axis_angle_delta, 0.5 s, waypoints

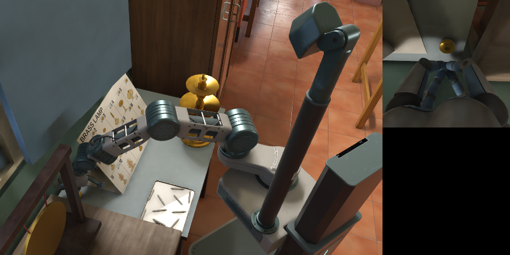R 494 624 52, 37 27 -89, 1 96 29, 8, tips 0 -14 158, 13 0 158, 0 13 158, -14 0 157. Base. Camera -376 748 1217, 55 -43 -72, -56 -83 7

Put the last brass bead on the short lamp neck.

position: 0.9 0.3 -1.0; rotation: 0.56 -0.75 -0.35 0.4; thumb: 0.0 0.0 0.0; index: 0.0 0.0 0.0; middle: 0.0 0.0 0.0; ring: 0.0 0.0 0.0
base: 0.1 0.0 0.0
